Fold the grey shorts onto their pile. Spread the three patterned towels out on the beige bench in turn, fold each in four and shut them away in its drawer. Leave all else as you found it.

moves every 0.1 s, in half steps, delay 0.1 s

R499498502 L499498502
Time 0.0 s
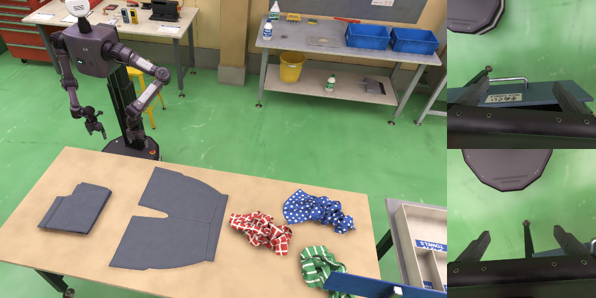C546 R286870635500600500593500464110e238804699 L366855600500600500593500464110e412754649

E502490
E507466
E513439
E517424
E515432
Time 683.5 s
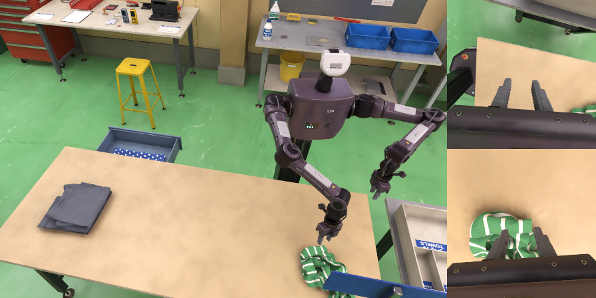C546 R624838420496598483592510537043e572742474 L693813470500600495492495400035e747728519

hold
hold
R498496502
R496496502
hold
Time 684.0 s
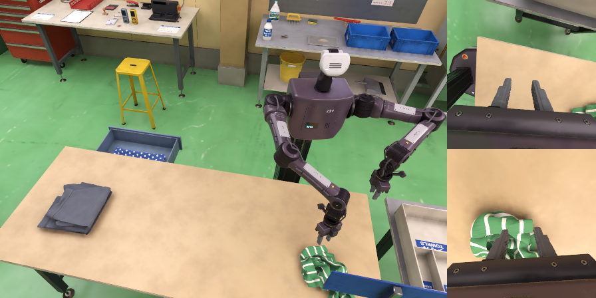C546 R624838420496598483592510538043e572742474 L693813470500600495492495400035e747728519

hold
hold
hold
R506500502494502510504
R514502500490504520507
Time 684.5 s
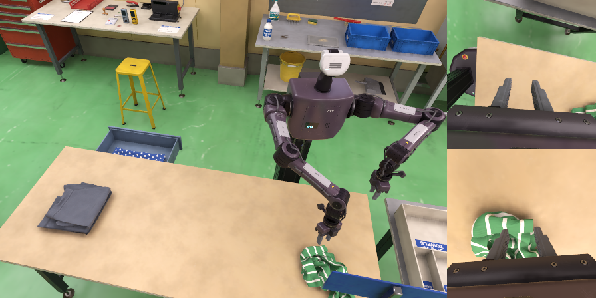C546 R624838420493598481592514537043e574742474 L693813470500600495492495400035e747728519

R518502500488504524500
R514502498486504524500
R506500500490502514500e552520516
Re512526508
R492498502500500500500e498532506
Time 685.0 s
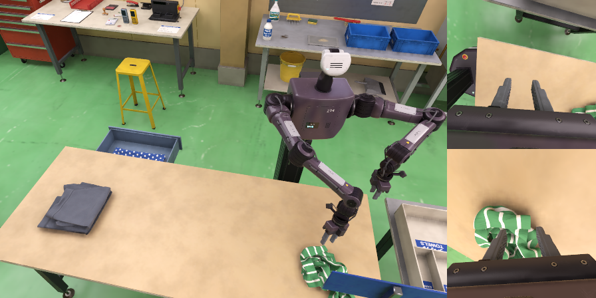C546 R628838419477594473589531532050e588746478 L693813470500600495492495400035e747728519

Re498538508
Re498534508
Re498532508
R500498504e498530508
Re498530510
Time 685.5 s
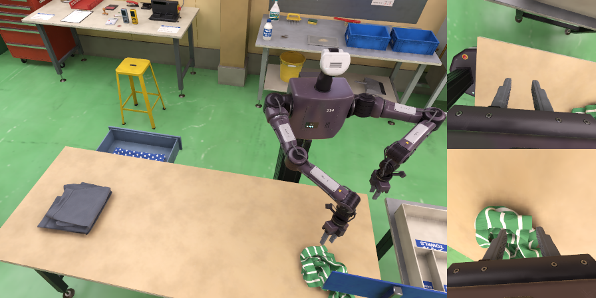C546 R628838419477594474589531533050e585753479 L693813470500600495492495400035e747728519

Re498530510
Re498530512
Re498530512
Re498532514
Re498534516
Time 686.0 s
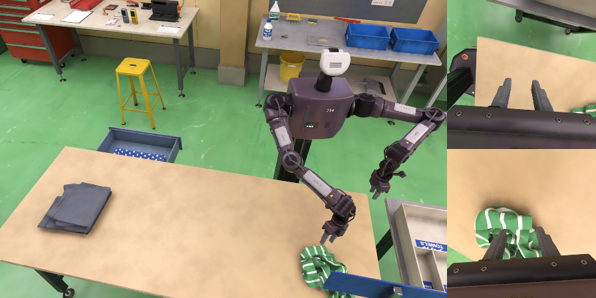C546 R628838419477594474589531533050e583762482 L693813470500600495492495400035e747728519

Re498534518
Re498534520
Re498534520
Re496534522
Re496534524
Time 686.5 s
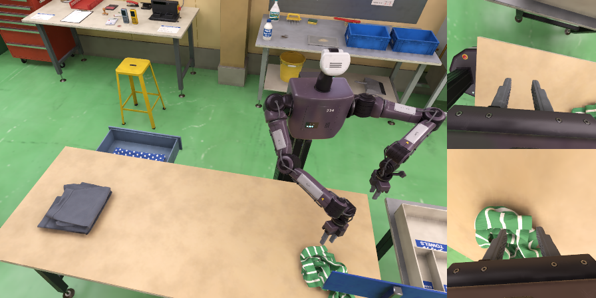C546 R628838419477594474589531533050e582772487 L693813470500600495492495400035e747728519

Re496530522
Re496528520
Re496524520
R498500502498500504503e498514514
R502502500492502512500
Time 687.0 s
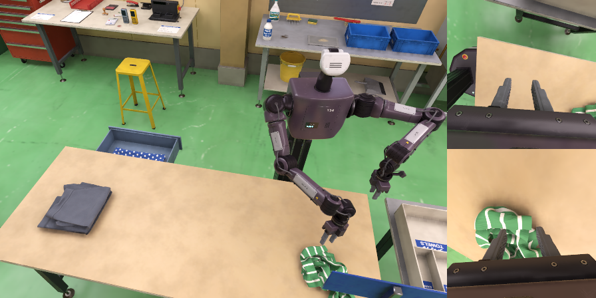C546 R628838419477594474589531532050e580782494 L693813470500600495492495400035e747728519

R506504498488502520506
R504506498486504524500
R502506498486504526503
R498504498486504526500
R494506500488504522500
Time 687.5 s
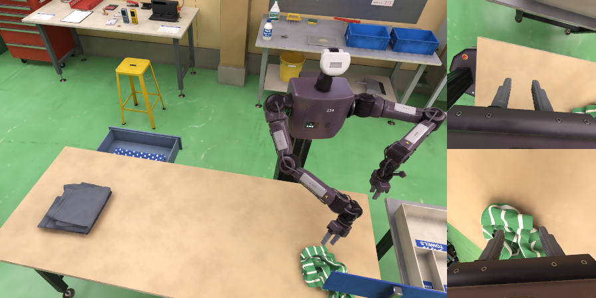C546 R629841418455582464580555524059e586776492 L693813470500600495492495400035e747728519

R494512500
R494516500498500502500
R490520500
R490522500
R490518500
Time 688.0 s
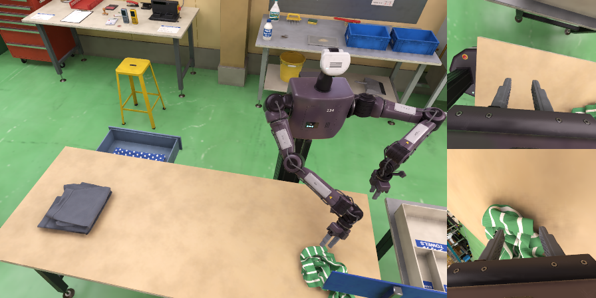C546 R627846417451578462577559522059e589775492 L693813470500600495492495400035e747728519

R488512500
R486506498
R484504498
R484502498
R484500498
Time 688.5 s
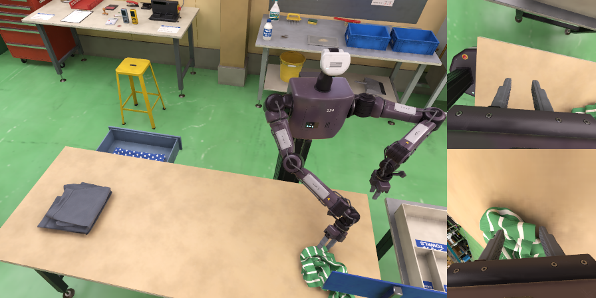C546 R624848415451578462578559522059e588775491 L693813470500600495492495400035e747728519

hold
hold
hold
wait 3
R496496504
hold
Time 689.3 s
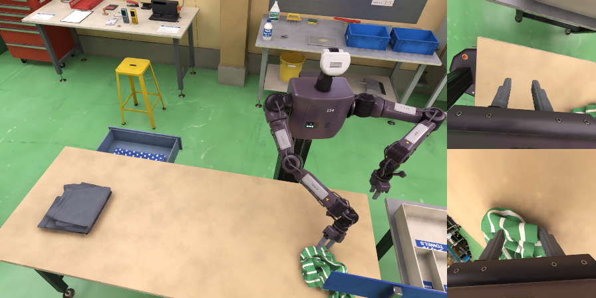C546 R623848415451578462578559522059e587775491 L693813470500600495492495400035e747728519

hold
R492496502
R490492500
R490488500
R492482500
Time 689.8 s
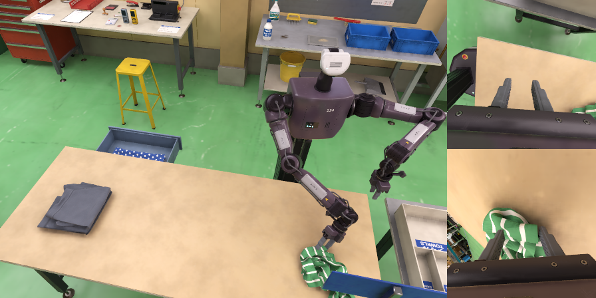C546 R622848415451578462578559522059e586776491 L693813470500600495492495400035e747728519

R494478502
R498474504500500500496
R498472504498500502500
R498472502498500504493
R498476502498502506500
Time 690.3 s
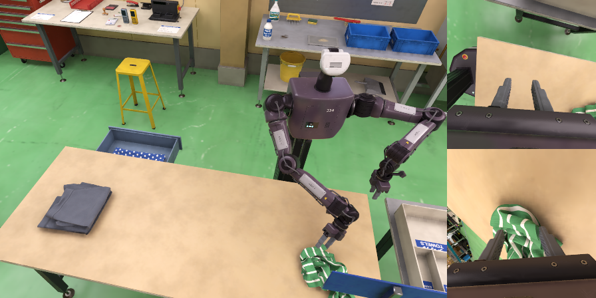C546 R622842415450578461577560522059e583776491 L693813470500600495492495400035e747728519

R500482502496502506490
R496490502496502506500
R492496502498502504496
R490502500498500504500
R488506498498500504500
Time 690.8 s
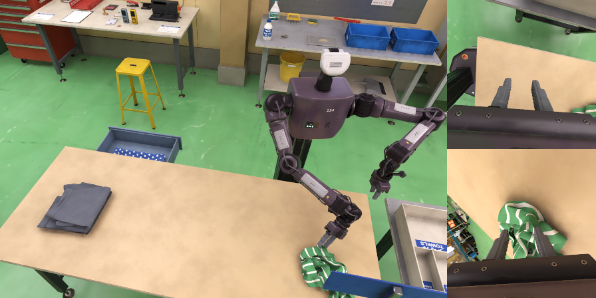C546 R621838414446574460574564519044e584775490 L693813470500600495492495400035e747728519

hold
hold
hold
R498498504
R498496504500500498497
R504486506504498490500
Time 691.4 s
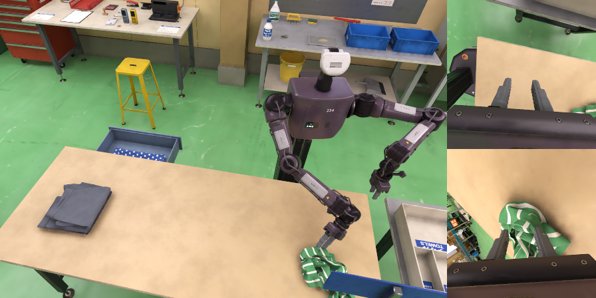C546 R620839414445573460573566518044e584775490 L693813470500600495492495400035e747728519

R510474508510494482496
R506474508514490482500
R500480506516488486500
R498484506518486488500
R500484506518484488500
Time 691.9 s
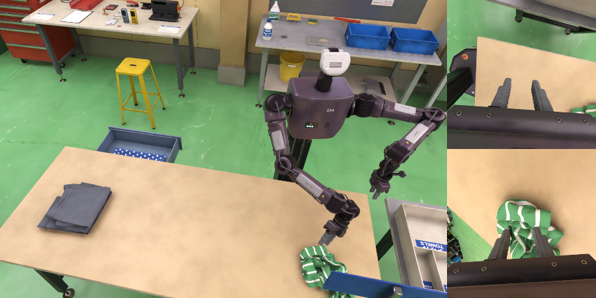C546 R622835415457583465579553530040e580778492 L693813470500600495492495400035e747728519

R498486506518484488500
R496488508518484488497
R494488510516484488500
R490490510516484488500
R488492510518484488500e512496498
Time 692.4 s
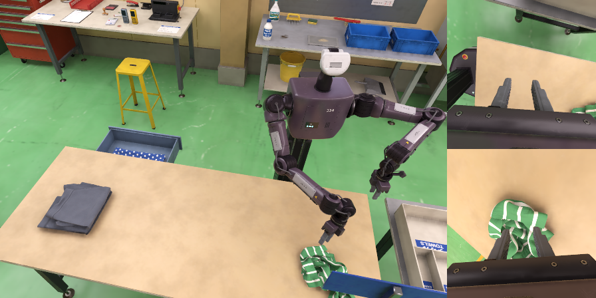C546 R622831416472593474578537550040e580781494 L693813470500600495492495400035e747728519

R488494512518484488500
R486494512518484488500
R484496512516486490500
R488498510510492494500
R494498506
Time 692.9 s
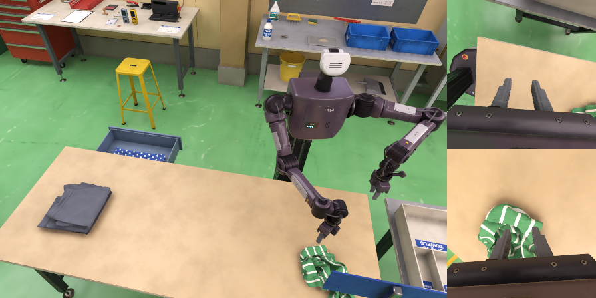C546 R618830418486598487572519566037e583782496 L693813470500600495492495400035e747728519

hold
hold
R512504502492508504503
R524510500484516506506
R526512500482518508500
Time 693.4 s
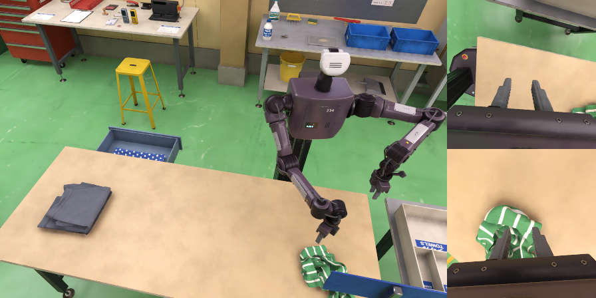C546 R619830419485598487573520565037e583782496 L693813470500600495492495400035e747728519

R524512500482518508508
R520514500482518508500
R516516500482518508504
R514516500482518506500
R512516500482520506503
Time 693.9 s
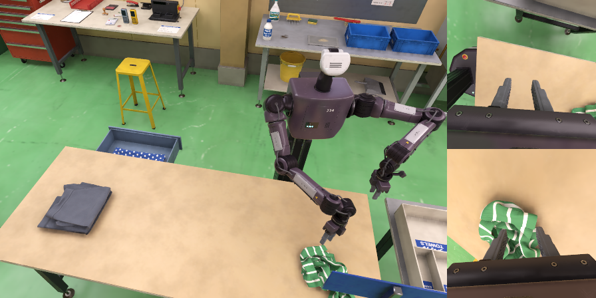C546 R626835418473592473581537544049e581781494 L693813470500600495492495400035e747728519

R506516500482520508500
R502518500484516508500
R498520500488510508500
R494522502492506510505
R494526502494502512500
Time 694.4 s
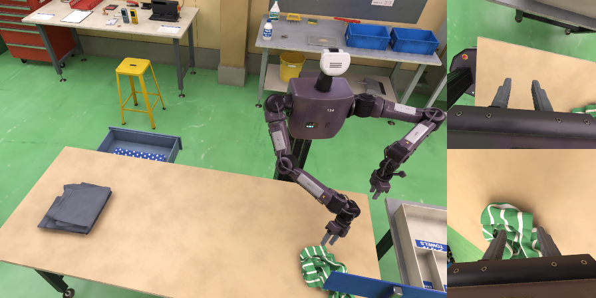C546 R628840417462586465584548527052e582779492 L693813470500600495492495400035e747728519

R494526500496502512503
R492520500496502512500
R492514500496502510500
R488508498496500506500
R486504498498500502500
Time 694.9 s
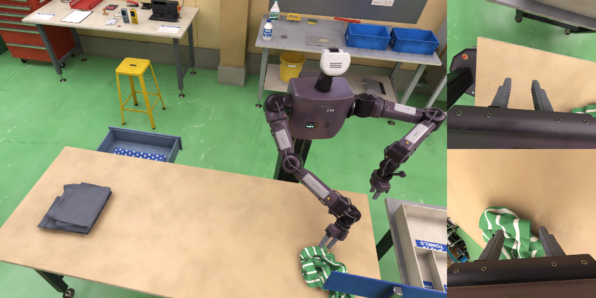C546 R626847416451579462578559522060e588775492 L693813470500600495492495400035e747728519

R480504498
R480500498
R486500500
hold
hold
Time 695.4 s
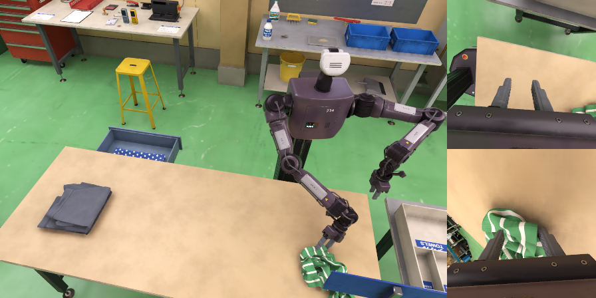C546 R623848415451578462578559522060e586776491 L693813470500600495492495400035e747728519

hold
R498496502500500500488
R500498502
hold
R498498504
hold
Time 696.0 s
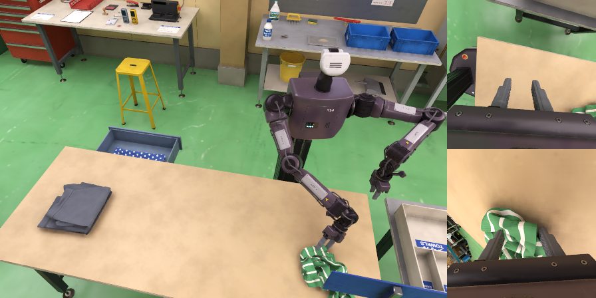C546 R623848415451578462578559522060e587776491 L693813470500600495492495400035e747728519

hold
R496498504500500500488
R498498504
hold
hold
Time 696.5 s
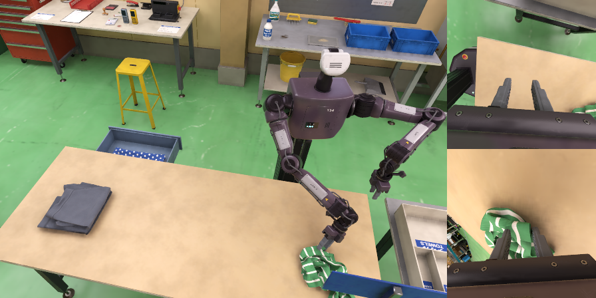C546 R623849415451578462577559522036e586776491 L693813470500600495492495400035e747728519

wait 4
R498498504500500500488
hold
R500500504
hold
hold
hold
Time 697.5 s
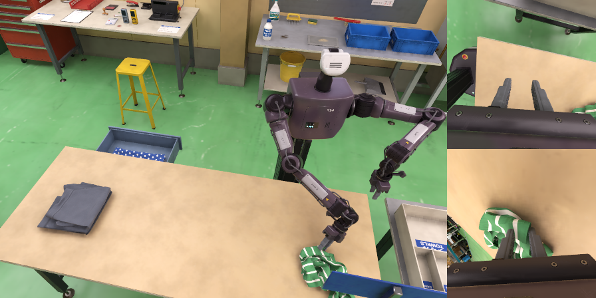C546 R623849415451578462577559522024e587776491 L693813470500600495492495400035e747728519

R496498502500500498488
R498498504
hold
hold
hold
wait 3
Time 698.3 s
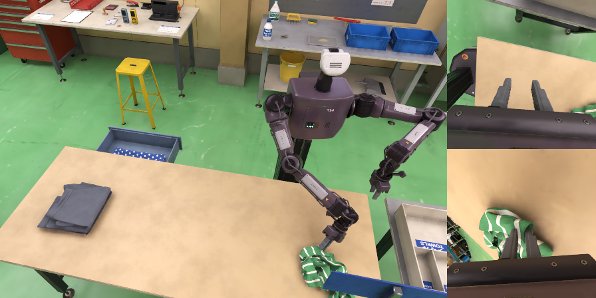C546 R623849415451579462578559522012e587776491 L693813470500600495492495400035e747728519

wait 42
R498498502498500500494
R498498504498500500494
R498498504500500500494
hold
R498498502500500500495
hold
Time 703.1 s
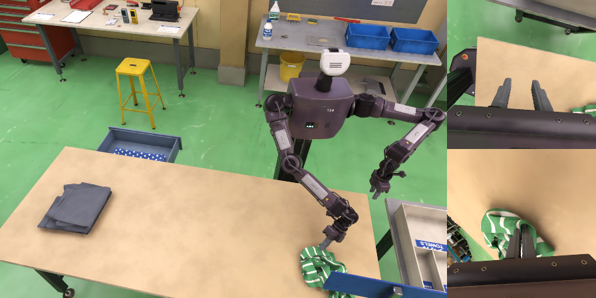C546 R624849415451578462578559522003e587776491 L693813470500600495492495400035e747728519

hold
hold
hold
hold
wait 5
R498482504502494496500 L490498496496514500503
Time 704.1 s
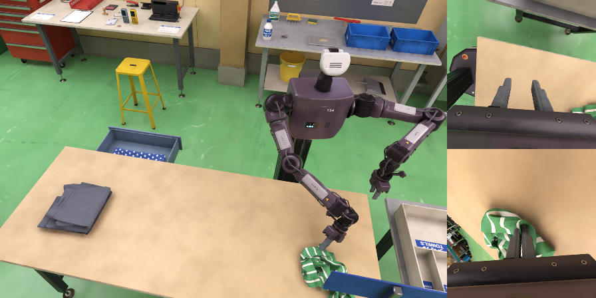C546 R624849415451578462578559522002e587776491 L693813470500600495492495400035e747728519

R496464504504488492500 L482498488494528502500
R492458502506486492500 L476498486494534502500
R492458502506488492500 L476498488492534502500
R494458502506488492500 L476500492492534502500
R494456500504486492500 L478500494492532502500
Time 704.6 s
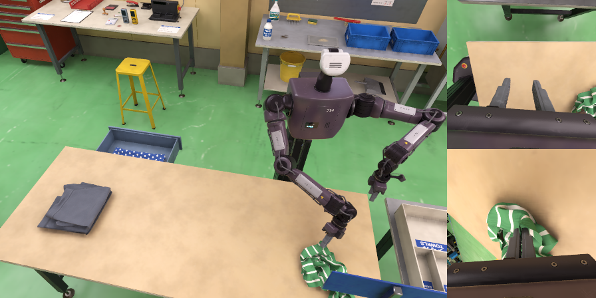C546 R623841415460583461579553531002e578779492 L689813467497599490469490405038e747728518

R492452498498482494500 L476500496484528502500
R488450496492478498500 L474502498476526500503
R486448496488476498500 L472504500474524500500
R484444494488476498500e460496496 L470506500474524500504
R482444490490476498500 L468508502474524500500
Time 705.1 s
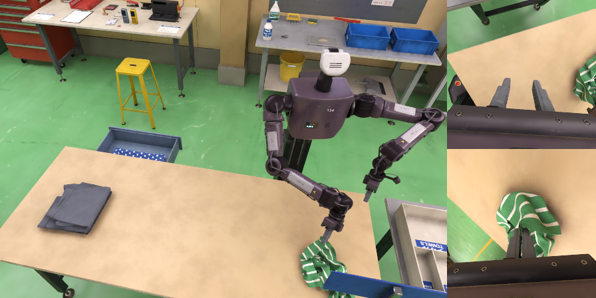C546 R620826414473582449573552545002e566783494 L681814465491596473443473422042e748730522

R482444488490476498500 L468510502474524500500
R484444490488476498500 L466510502474524500500
R484442492488476498500 L466510504474524500503
R484444494488476498500 L464510506474524502500
R484446496488476498500 L466510506474524502500
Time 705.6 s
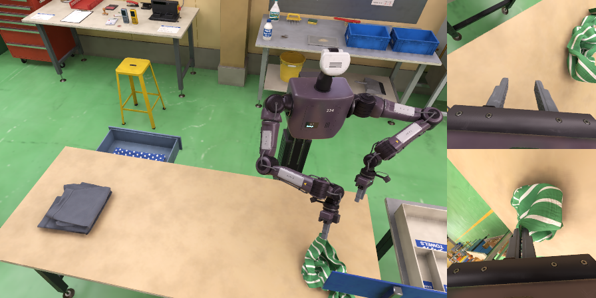C546 R616811411488576436562556555002e554781493 L673817465483587453427457446045e751734529

R488450498490476498500 L466508504474526500500
R488452500490476500500 L468508502474526498503
R488456502492480506500 L472508502472522494500
R488456504494484512500e496486490 L474506502472518488500
R488458504494488514500e508492490 L474506502474518486500
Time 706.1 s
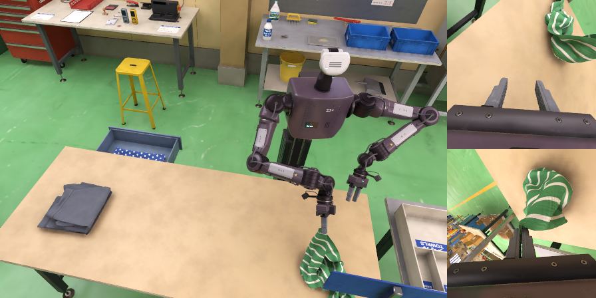C546 R613799410501570429550561561002e546779493 L665820465474575440418450473048e751737533

R488460504494488514500e516502500 L474508500474518486500
R490462506496488516500e522514504 L476508500472516484500
R488460508496488516500e524516506 L476506502472516484503e482544466
R488462506494488516500e524516508 L474504502472518484500e480552474
R488462506494488516500e524516508 L476504500472518484505e478554478
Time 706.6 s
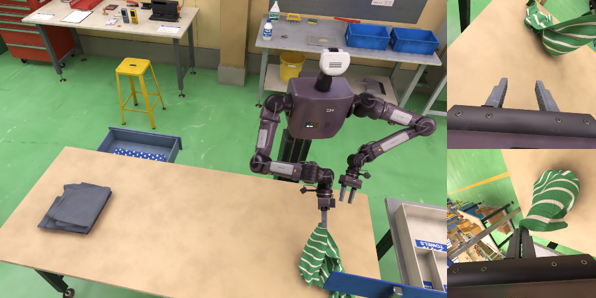C546 R610787411500566425531571563002e552782494 L658823466473562426408460501048e747749525

R488462508494488514500e524514508 L476506500472516484500e476550478
R490464508494488514500e522512508 L476506500472516484504e474548480
R490466508496486516500e522512508 L476506502474516484500e476544484
R490466508496486516500e518510506 L476504502474516484500
R492468508494488514500e512506504 L476506502472516484500e478536492
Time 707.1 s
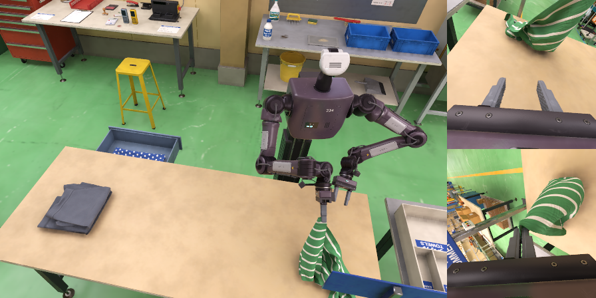C546 R608779412500563422514577562002e559786497 L652825465469548418405476522054e742759521

R492470508494488514500e508506502 L476508502474516484500e482536502
R492470508494488516500e506504504 L478506502474516484503
R492472508494488514500e502502504 L480506504476516486500
R496484506496492508500e498498500 L486504504486510492500
R498494504e494496498 L494500502494504496500
